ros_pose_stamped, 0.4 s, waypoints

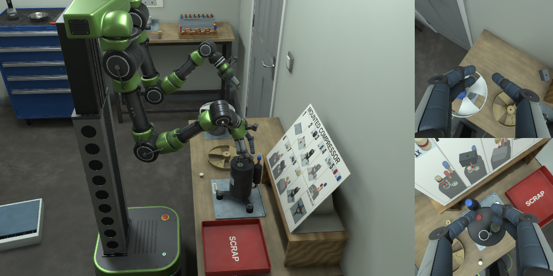R 543 -297 1072, 40 -25 -88, -50 -87 2, 26, tips 0 -22 145, 12 21 147, -12 21 146. L 543 192 1119, 47 24 -85, 46 -89 0, 29, tips 0 23 146, 12 -22 146, -12 -22 147. Base. Camera 284 -1480 2017, 6 81 -59, 100 -7 1
right_pose: {position: {x: 0.5432, y: -0.2968, z: 1.0722}, orientation: {x: 0.938, y: -0.247, z: 0.232, w: 0.071}}
right_gripper: {position: 0.0257}
right_thumb: {thumb_x: 0.0000, thumb_y: -0.0219, thumb_z: 0.1453}
right_index: {index_x: 0.0115, index_y: 0.0208, index_z: 0.1466}
right_middle: {middle_x: -0.0115, middle_y: 0.0211, middle_z: 0.1463}
left_pose: {position: {x: 0.5426, y: 0.1916, z: 1.1189}, orientation: {x: -0.934, y: -0.229, z: -0.268, w: 0.065}}
left_gripper: {position: 0.0286}
left_thumb: {thumb_x: 0.0000, thumb_y: 0.0233, thumb_z: 0.1456}
left_index: {index_x: 0.0115, index_y: -0.0224, index_z: 0.1464}
left_middle: {middle_x: -0.0115, middle_y: -0.0224, middle_z: 0.1466}
base: {forward: 0.0000, left: 0.0000, turn_left: 0.000}

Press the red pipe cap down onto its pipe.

right_pose: {position: {x: 0.5331, y: -0.3073, z: 1.0691}, orientation: {x: 0.940, y: -0.229, z: 0.251, w: -0.004}}
right_thumb: {thumb_x: 0.0000, thumb_y: -0.0228, thumb_z: 0.1453}
right_index: {index_x: 0.0115, index_y: 0.0200, index_z: 0.1468}
right_middle: {middle_x: -0.0115, middle_y: 0.0212, middle_z: 0.1462}
left_pose: {position: {x: 0.5425, y: 0.1914, z: 1.1190}, orientation: {x: -0.934, y: -0.229, z: -0.267, w: 0.065}}
left_gripper: {position: 0.0290}
left_thumb: {thumb_x: 0.0000, thumb_y: 0.0236, thumb_z: 0.1457}
left_index: {index_x: 0.0115, index_y: -0.0230, index_z: 0.1465}
left_middle: {middle_x: -0.0115, middle_y: -0.0221, middle_z: 0.1467}
base: {forward: -0.0001, left: 0.0000, turn_left: 0.000}
